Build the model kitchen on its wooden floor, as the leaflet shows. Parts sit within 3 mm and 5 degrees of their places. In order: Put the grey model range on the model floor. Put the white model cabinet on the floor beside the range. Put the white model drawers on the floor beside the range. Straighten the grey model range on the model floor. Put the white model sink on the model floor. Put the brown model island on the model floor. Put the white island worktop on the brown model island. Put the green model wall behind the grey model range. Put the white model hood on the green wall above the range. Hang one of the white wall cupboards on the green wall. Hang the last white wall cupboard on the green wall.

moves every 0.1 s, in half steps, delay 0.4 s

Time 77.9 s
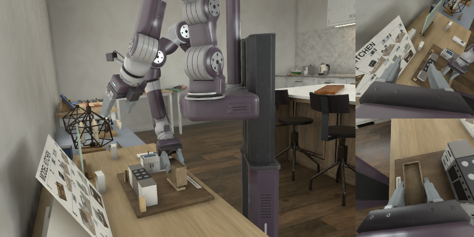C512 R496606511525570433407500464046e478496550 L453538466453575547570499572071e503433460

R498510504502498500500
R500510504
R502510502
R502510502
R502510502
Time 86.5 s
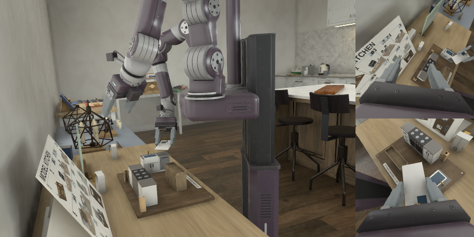C512 R483592549492575434401500512057e483479590 L453538466453575547570499572071e503433460

R529510425498472500500
R518514452498482500500
R509518477
R505514493
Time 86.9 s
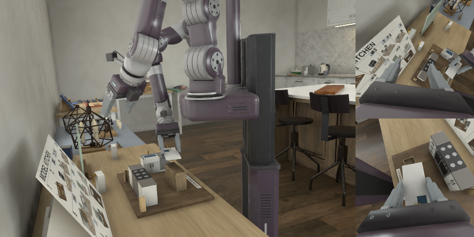C512 R491594527512576437402501482057e482481561 L453538466453575547570499572071e503433460

R502504500
hold
hold
R502500502500498500500
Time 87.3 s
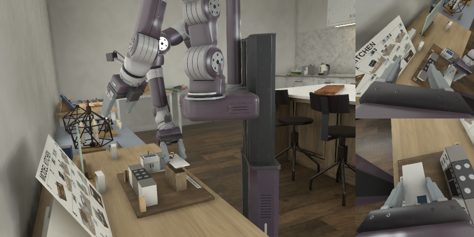C512 R496598512524576439406501465057e483484549 L453538465453575547570499572071e503433460

hold
R500500502
R498504504500500502500
R498508504
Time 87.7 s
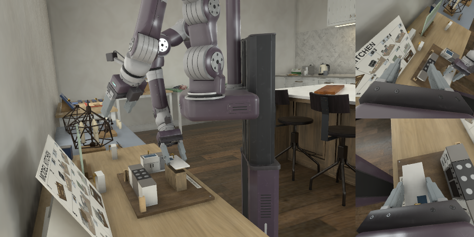C512 R496598512523576439406501465057e483485549 L453538466453575547570499572071e503433460

R500510504
R502510502
R502512500
R502512502
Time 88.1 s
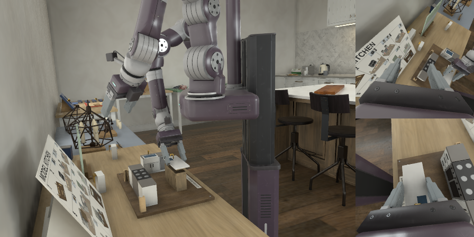C512 R496599513524576439407500464057e483485549 L453538466453575547570499572071e503433460

R502510502
R500508502
hold
hold
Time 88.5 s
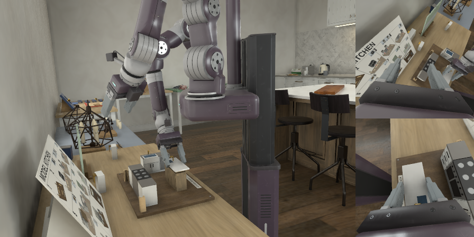C512 R496602513523576439407500464057e482488549 L453538466453575547570499572071e503433460

hold
hold
hold
R500498502
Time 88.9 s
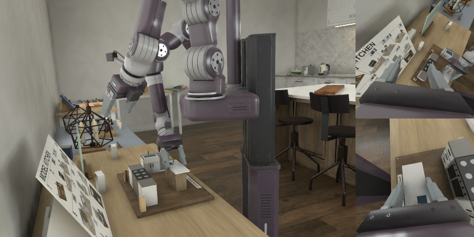C512 R496603513523576439407500464057e482490549 L453538466453575547570499572071e503433460

hold
hold
R502500502
hold
R502500502500500500520 L502498502500500500461
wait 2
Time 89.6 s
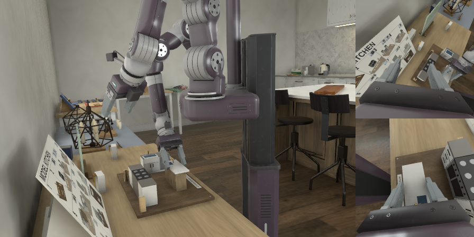C512 R496603513523576439407500464057e482490549 L453538466453575547570499572071e503433460

hold
R500496502
R499486510
R496470520
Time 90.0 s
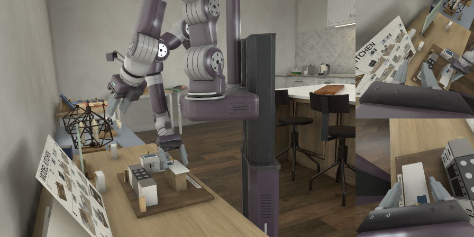C512 R496603513523576439407500464074e482490549 L453538466453575547570499572036e503433460

R490452535500504500500
R482436550498510500500 L502498504
R473426571498526500500 L494502515500502500500
R465424588498540500500 L482506530500504500500
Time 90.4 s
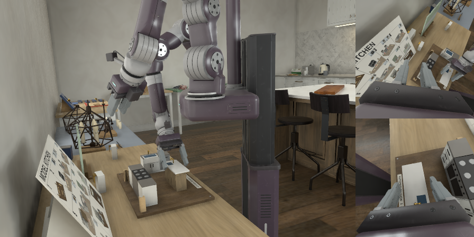C512 R495602514523576439407500464077e482489550 L453538466453575547570499572032e503433460

R460424598498548500500 L468510550500506502500
R460424600500550498500 L455516569500508502500
R460424600500550498500 L441522586502510502500
R457426602500552500500 L434526599502512502500
